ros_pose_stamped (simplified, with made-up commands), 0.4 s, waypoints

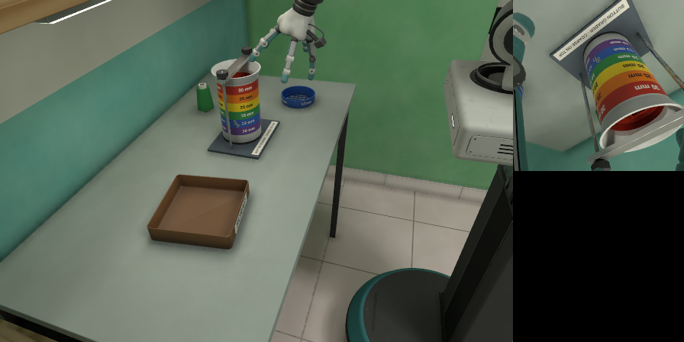R 590 -104 275, 38 -1 -93, 93 -3 38, 158, tips 0 -90 147, 112 -37 129, 53 73 147, -53 73 147, -113 -37 129. Camera 317 869 671, 29 -74 -61, -95 -32 -6
pose: {position: {x: 0.5903, y: -0.1040, z: 0.2747}, orientation: {x: 0.704, y: 0.683, z: 0.133, w: 0.138}}
gripper: {position: 0.1581}
thumb: {thumb_x: 0.0000, thumb_y: -0.0899, thumb_z: 0.1466}
index: {index_x: 0.1123, index_y: -0.0368, index_z: 0.1294}
middle: {middle_x: 0.0528, middle_y: 0.0728, middle_z: 0.1467}
ring: {ring_x: -0.0528, ring_y: 0.0728, ring_z: 0.1467}
little: {little_x: -0.1126, little_y: -0.0370, little_z: 0.1292}

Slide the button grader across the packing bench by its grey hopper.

pose: {position: {x: 0.7154, y: -0.1067, z: 0.2558}, orientation: {x: 0.708, y: 0.686, z: 0.117, w: 0.121}}
thumb: {thumb_x: 0.0000, thumb_y: -0.0898, thumb_z: 0.1467}
index: {index_x: 0.1119, index_y: -0.0365, index_z: 0.1299}
little: {little_x: -0.1119, little_y: -0.0365, little_z: 0.1299}
